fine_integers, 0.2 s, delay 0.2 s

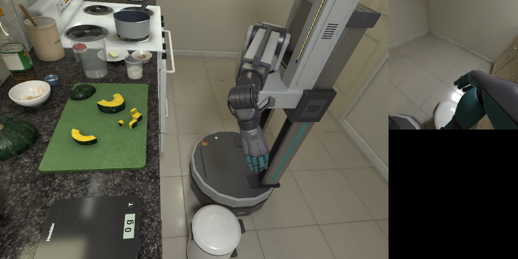R 191 480 908, -31 -34 -89, -17 94 -30, 93, tips 15 -10 122, 21 103 119, 4 105 123, -13 105 119, -28 102 98. Camera 534 975 1503, -16 -71 -69, -99 12 10
19069,47981,90785,1627,-27596,4639,9310,1490,-979,12203,2126,10346,11904,397,10512,12289,-1252,10542,11944,-2835,10152,9841

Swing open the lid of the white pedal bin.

13830,48666,85483,8132,-27570,3737,9310,1481,-970,12204,2128,10337,11907,393,10506,12291,-1256,10535,11947,-2838,10148,9844
